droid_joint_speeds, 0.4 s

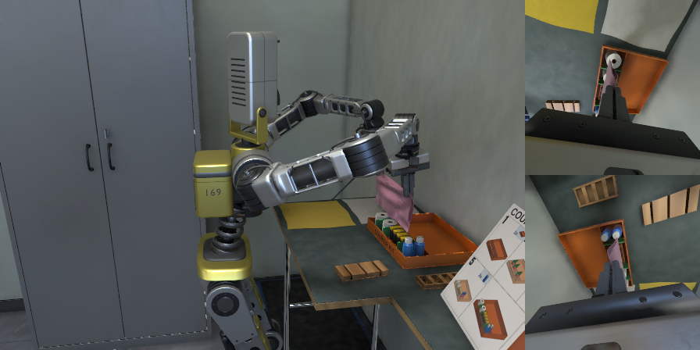R joints 120 34 -105 91 -71 82 -39, 494 -129 227, 17 10 -98, -98 -5 -18, 2. L joints 118 27 -103 91 -71 82 -27, 484 82 225, 17 -8 -98, 99 5 16, 2. Torso joints 438. Base. Camera -30 -1273 674, 8 95 -31, 100 -9 -1

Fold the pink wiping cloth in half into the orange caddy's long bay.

[-0.13, -0.20, 0.01, -0.45, -0.17, -0.13, -0.24, 1.00, -0.10, -0.15, -0.04, -0.40, -0.22, -0.12, -0.22, 1.00, 0.000, 0.000, 0.000, 0.000]
